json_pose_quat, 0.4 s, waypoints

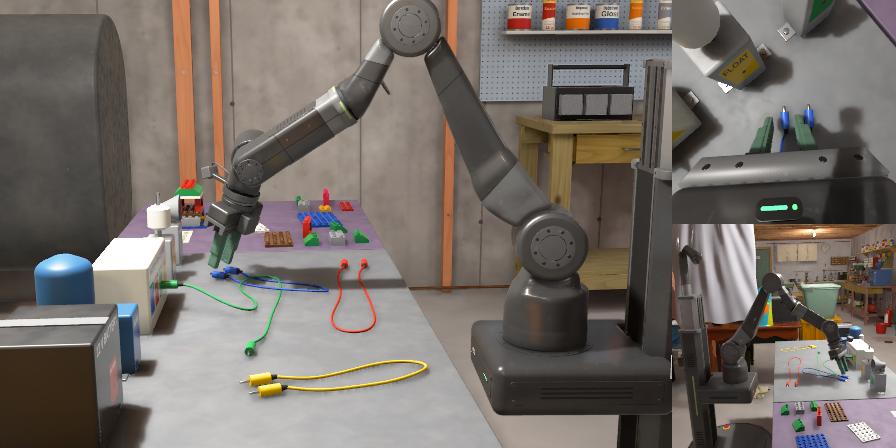R 649 -159 801, 32 -19 -93, -51 -86 0, 30. Base. Camera 421 1417 1189, 0 -98 -20, -100 0 -1
{"arm": {"position": [0.649, -0.159, 0.801], "rotation": [0.049, 0.947, -0.259, 0.183], "gripper": 0.030}, "base": [0.000, 0.000, 0.000]}

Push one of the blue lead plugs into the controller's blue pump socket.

{"arm": {"position": [0.649, -0.159, 0.778], "rotation": [0.048, 0.949, -0.252, 0.185]}}
